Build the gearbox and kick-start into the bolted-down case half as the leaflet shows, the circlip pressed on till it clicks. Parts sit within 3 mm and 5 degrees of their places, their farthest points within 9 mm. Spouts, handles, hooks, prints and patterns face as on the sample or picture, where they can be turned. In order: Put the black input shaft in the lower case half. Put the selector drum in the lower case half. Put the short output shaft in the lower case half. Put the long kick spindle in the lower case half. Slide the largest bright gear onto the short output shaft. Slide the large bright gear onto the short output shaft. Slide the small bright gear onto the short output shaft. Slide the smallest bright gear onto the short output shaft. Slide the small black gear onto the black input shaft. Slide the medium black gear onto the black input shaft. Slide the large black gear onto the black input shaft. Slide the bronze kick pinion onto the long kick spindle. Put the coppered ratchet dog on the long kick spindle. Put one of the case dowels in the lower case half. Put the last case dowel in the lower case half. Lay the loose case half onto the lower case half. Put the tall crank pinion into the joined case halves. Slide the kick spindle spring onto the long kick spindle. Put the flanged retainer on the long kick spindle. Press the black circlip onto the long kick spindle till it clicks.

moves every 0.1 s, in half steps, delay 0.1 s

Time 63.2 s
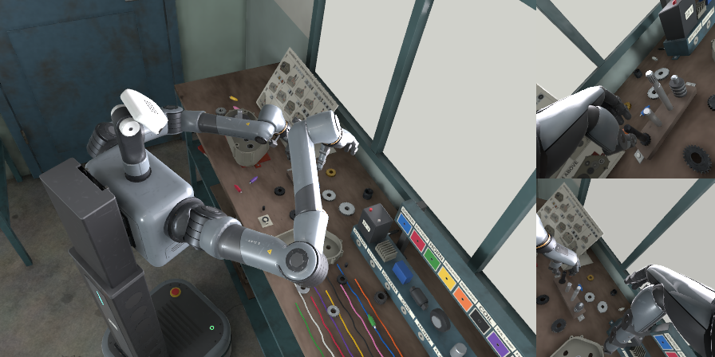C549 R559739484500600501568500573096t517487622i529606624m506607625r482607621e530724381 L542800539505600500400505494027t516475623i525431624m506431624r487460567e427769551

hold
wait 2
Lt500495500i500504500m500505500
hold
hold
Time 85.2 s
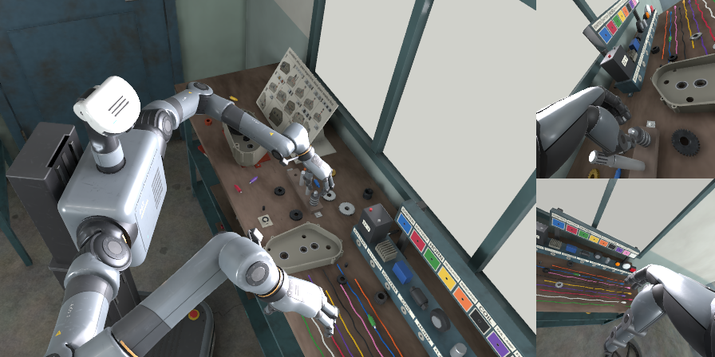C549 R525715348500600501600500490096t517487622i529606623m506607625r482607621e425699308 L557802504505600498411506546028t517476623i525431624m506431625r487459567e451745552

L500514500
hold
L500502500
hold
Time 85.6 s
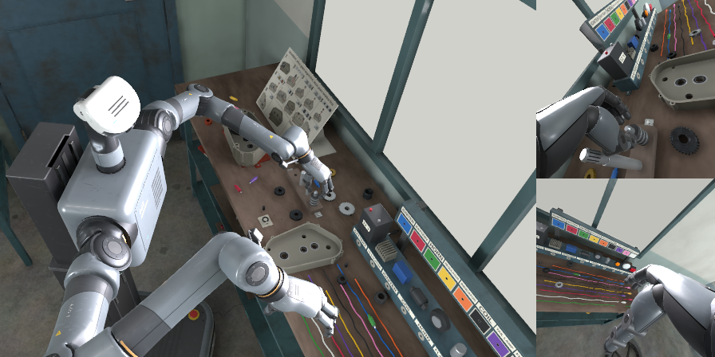C549 R525715348501600501600500490096t517487622i529606623m506607625r482607621e425699308 L557804504506600498411506546028t517476623i525431624m506431625r487459567e451746552

hold
Lt500499500i500501500m500503500
Lt500496500i500504500m500505500
Lm500505500
Lm500505500
Lt500497500i500504500m500505500
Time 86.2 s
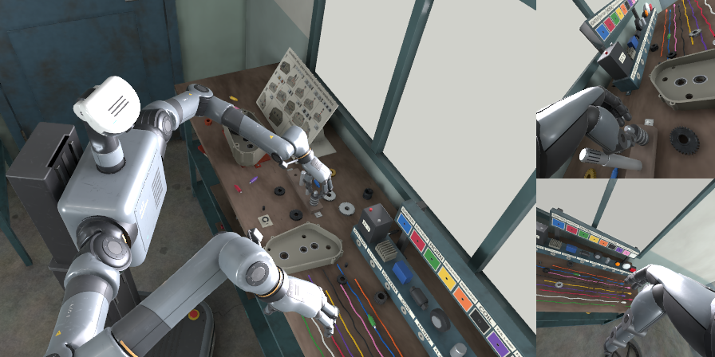C549 R525715348500600501600500490096t517487622i529606623m506607625r482607621e425699308 L557804504506600498411506546020t517472623i525435624m506436625r487459567e451746552

Lm500505500
Lt500497501i500504501m500505500
Lt500497500i500504500m500505500
Lt500496500i500505500m500505500
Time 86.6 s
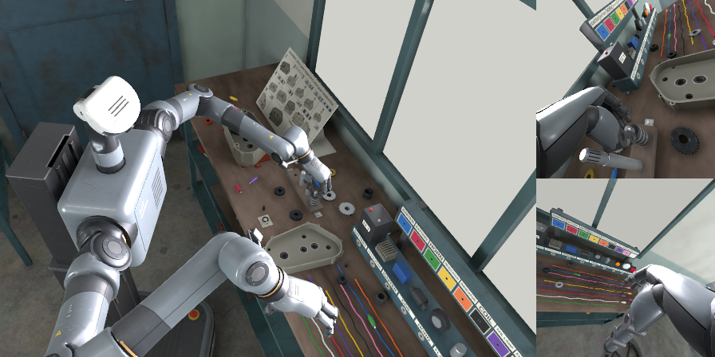C549 R525715348500600501600500490096t517487622i529606623m506607625r482607621e425699308 L557804504506600498411506546012t517470624i525439625m506442625r487459567e451746552

Lt500495500i499506500m500505500
Lt500501500m500505500
Lt500501500i499505500m500500499
Lt500495499i500502499m500503498
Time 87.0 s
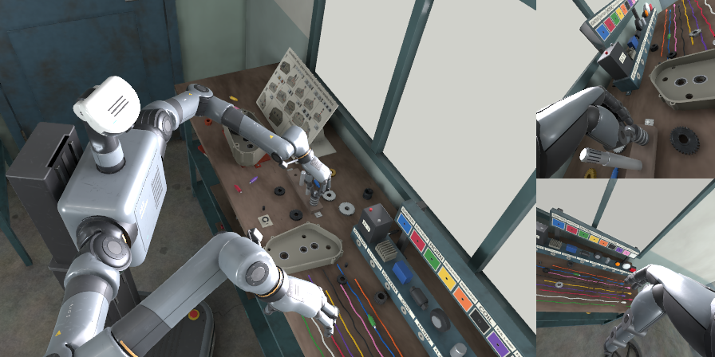C549 R525715348501600501600500490096t517487622i529606623m506607625r482607621e425699308 L557804504506600498411506546008t517470624i524445625m506446625r487459567e451746552

Lt501486496i500504498m500505497r500500498
L500496500t501483495i500505497m500507497r500500497
L498478500t501486496
L498452502r500500497
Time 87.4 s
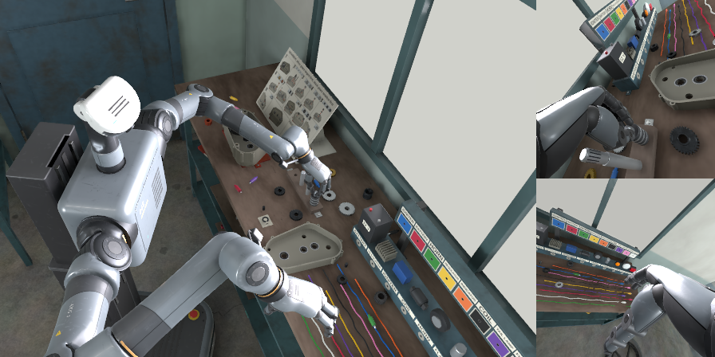C549 R525715348500600500600500490096t517487622i529606623m506607625r482607621e425699308 L557802504506600498411506546000t517462622i524447623m506447624r487459564e451745552

L498424504500500502500r500500497
L497404510t501494498i500503499m500503499
L497402512500502500500t500505502i500498501m500499502r500500504
L497438510t500502502i500501501
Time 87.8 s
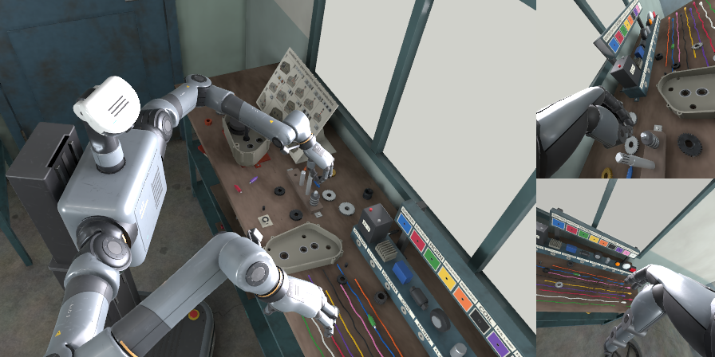C549 R525715348500600501600500490096t517487622i529606623m506607625r482607621e425699308 L557783506506600498412506546000t517459622i524447623m506450623r487459562e451735556

L498482504t500501502
L500500500t500498501
Lt500496500i500501500
L500506500t500499500i500499500
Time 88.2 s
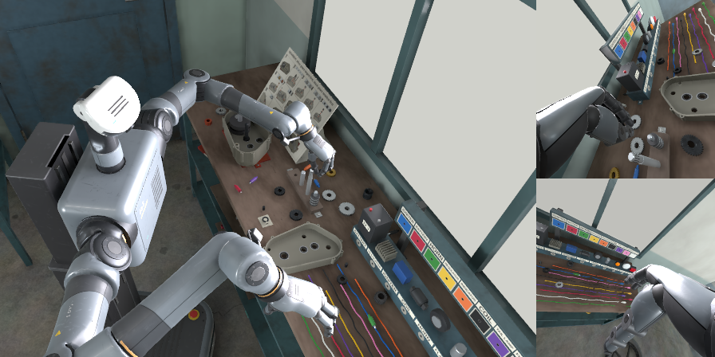C549 R525715348500600501600500490096t517487622i529606623m506607625r482607621e425699308 L556781506505600498412506546000t517461624i524448624m506449625r487459566e451734556

L502522496t500504500i501495500m500494500
L501540492500498500500t500511500i501488501m500486500
L503546490t500514500i501485500m500483500
L503542492t500512500i501488500m500487500
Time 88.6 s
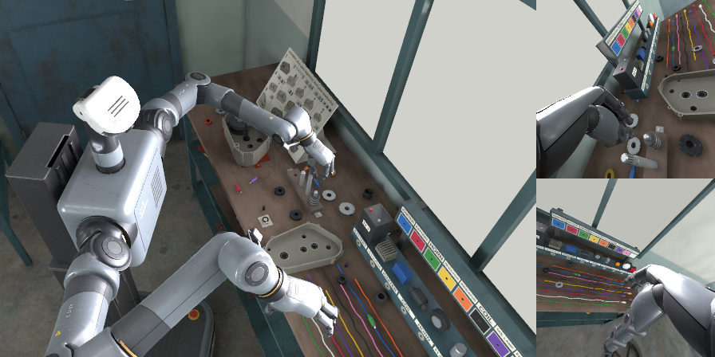C549 R524715348501600501600500490096t517487622i529606623m506607625r482607621e425699308 L557788505505600498411505546014t517468624i525438625m506438625r487459566e451738555

L501526494
L500516496
L500508498500498500500
hold
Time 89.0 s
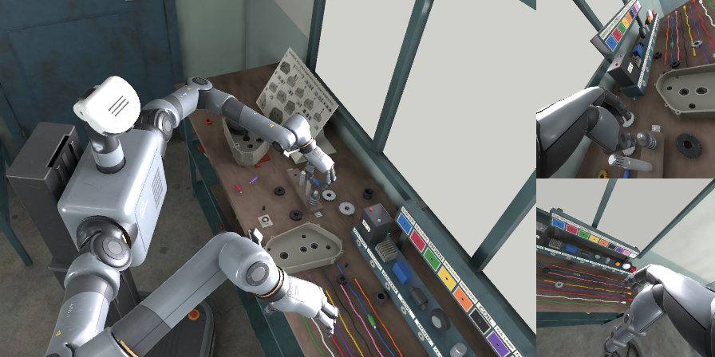C549 R524715348501600501600500490096t517487622i529606623m506607625r482607621e425699308 L557792504505600498411505545027t517475624i526431625m506431625r487459567e452741554

hold
hold
hold
L498526500
L496552500500502500500
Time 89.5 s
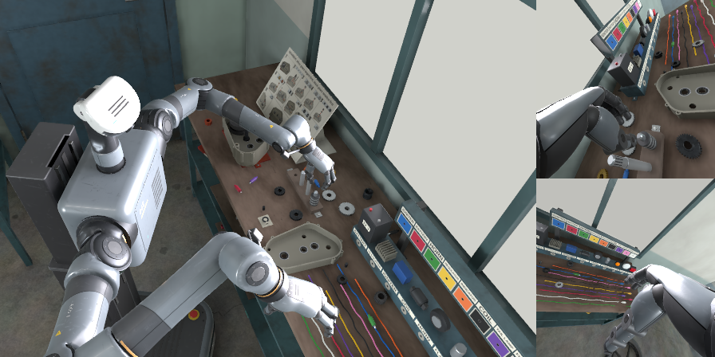C549 R524715348501600501600500490096t517487622i529606623m506607625r482607621e425699308 L557794504505600498411505545028t517475624i526431625m506431625r487459567e451742553

L498552502
L500534502
L500522500
L498514498
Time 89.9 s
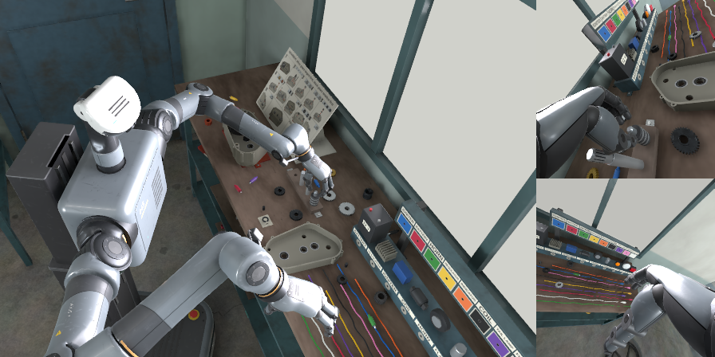C549 R525715348500600500600500490096t517487622i529606623m506607625r482607621e425699308 L557803504505600498411505546028t517475624i526431625m506431625r487459567e451746552

L498506500
hold
L500500500
hold
Lt500496500i500503500m500503500
Lt500494500i500505500m500505500
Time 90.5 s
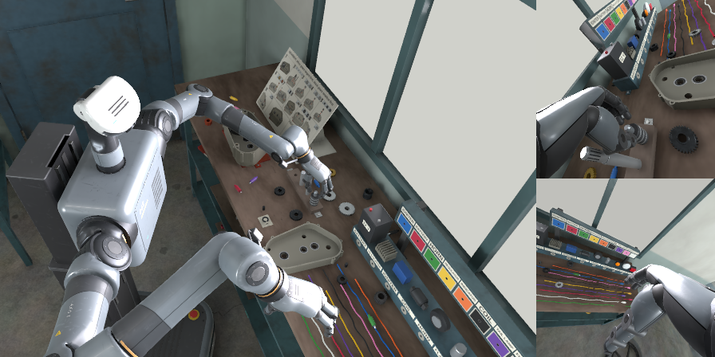C549 R525715348500600501600500490096t517487622i529606623m506607625r482607621e425699308 L557804504505600498411505546027t517475624i525432625m506432625r487459567e451746552

Lt500494500m500505500
Lt500495500i500505500m500505500
Lt500495500i500505500m500505500
Lt500495500i500505500m500505500
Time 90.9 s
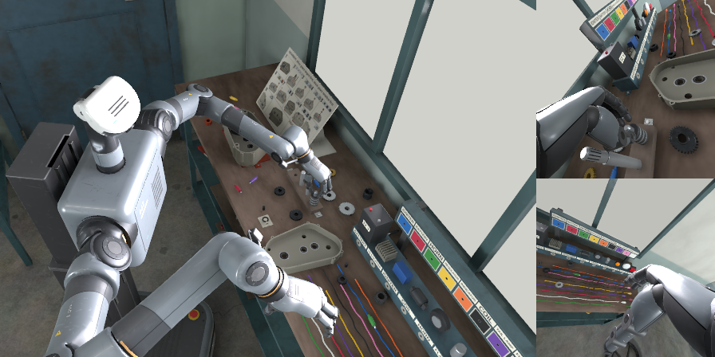C549 R525715348500600501600500490096t517487622i529606623m506607625r482607621e425699308 L557804504505600498411505546014t517468624i525438625m506438625r487459567e451746552

Lt500495500i500505500m500505500
Lt500500499i500505500m500505500
Lt500501500i499505500m500501500
L500500500500500502500i499506500
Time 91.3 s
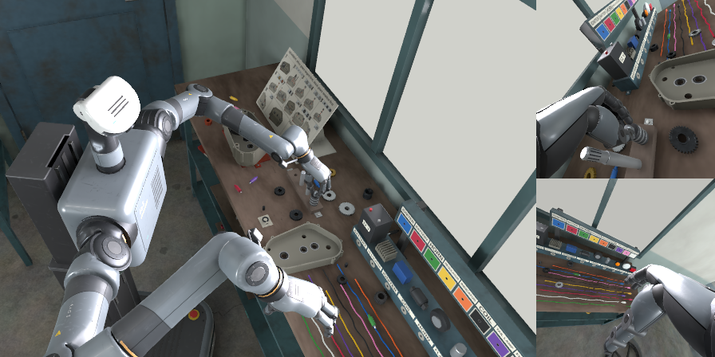C549 R525715348501600501600500490096t517487622i529606623m506607625r482607621e425699308 L557804504505600498411505546008t517467624i524443625m506443625r487459567e451746552

Lt500498500i500503500m500501500
Lt501491497i500503498m500505498r500500499
Lt501485495i500504497m500507497r500500497
Li500505497m500507497
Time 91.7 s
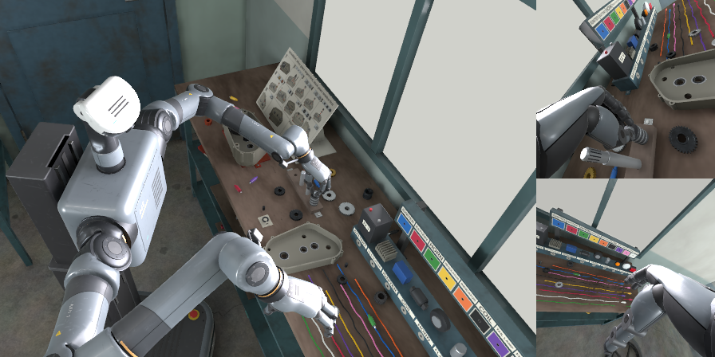C549 R525715348500600501600500490096t517487622i529606623m506607625r482607621e425699308 L557804504504600498411504546005t517466623i524445624m506443625r487459566e451746552

Lm500507497r500500497
L500496500i500506498r500500497
L500476502t501487496m500508496
L502452502r500500497
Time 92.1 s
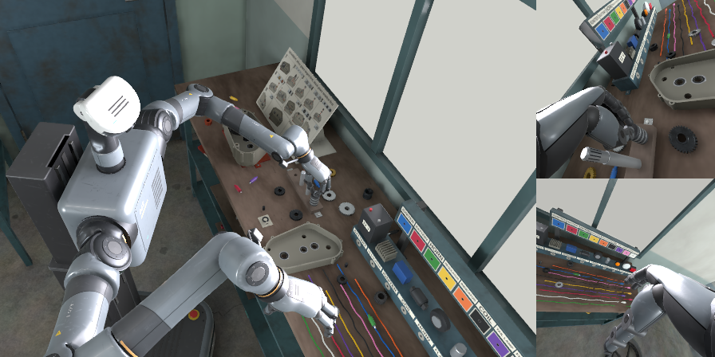C549 R525715348500600501600500490096t517487622i529606623m506607625r482607621e425699308 L557802504504600498411505546000t517460622i524448623m506446624r487459562e451745552

L501426506m500505498r500500497
L501404512500502500500t501492497i500504498
L502400516t500505502i500499501m500497502r500501507
L501438512500502500500t500502502i500501501m500500502
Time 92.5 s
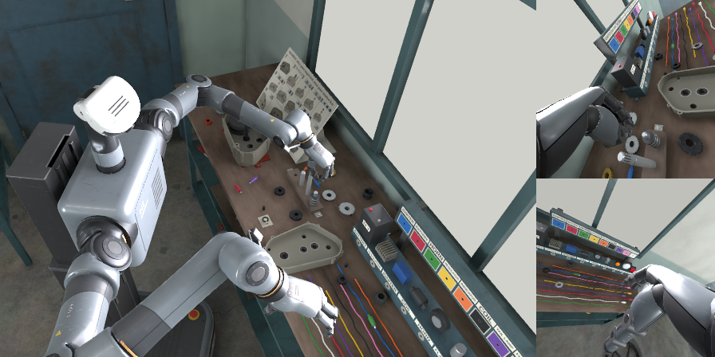C549 R525715348500600501600500490096t517487622i529606623m506607625r482607621e425699308 L557783507505600498412505546000t517459621i524447623m506449623r487460560e451736555

L500480504m500500502
Lt500498501
Lt500498500i500501500
L500506498m500500499
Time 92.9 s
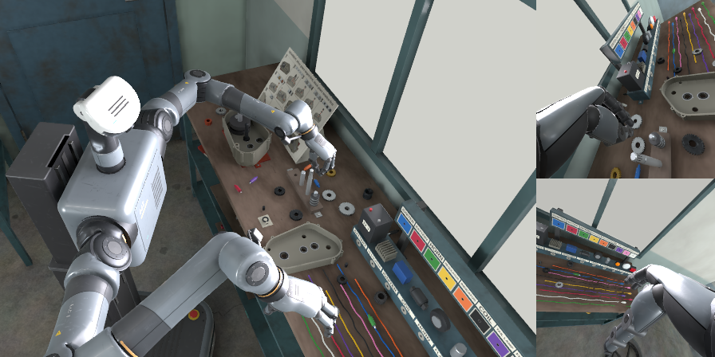C549 R525715348500600501600500490096t517487622i529606623m506607625r482607621e425699308 L557780507505600498412505547000t517460624i524448625m506449625r487460567e451734556

L499524494t500504500i500496500m500495500
L499542490500498500500t500511500i501488501m500487500
L499550488t500515500i501486500m500484500
L499546490500498500500i501487500m500487500
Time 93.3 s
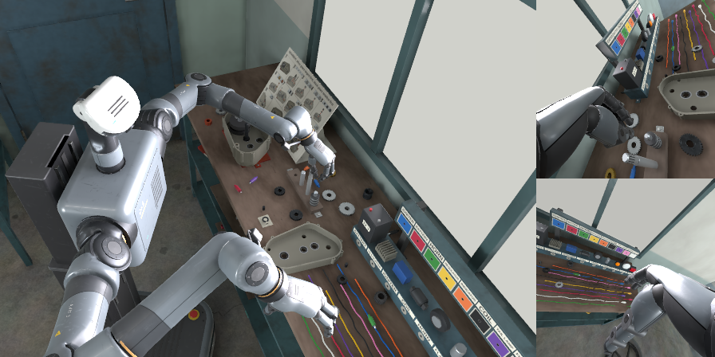C549 R525715348501600501600500490096t517487622i529606623m506607625r482607621e425699308 L557788505504600498411505546014t517469624i525438625m506438624r487460567e451738555

L499534492
L500520496500498498500
hold
L498502500
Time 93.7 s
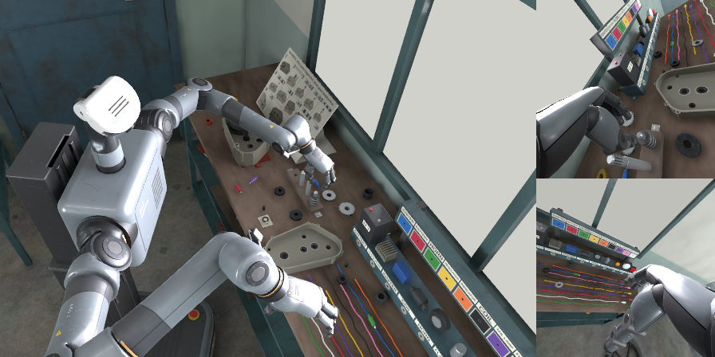C549 R525715348501600501600500490096t517487622i529606623m506607625r482607621e425699308 L557793504505600498411505545027t516475623i525431625m506431624r487460567e451742554

hold
hold
hold
L498524498
L498546498
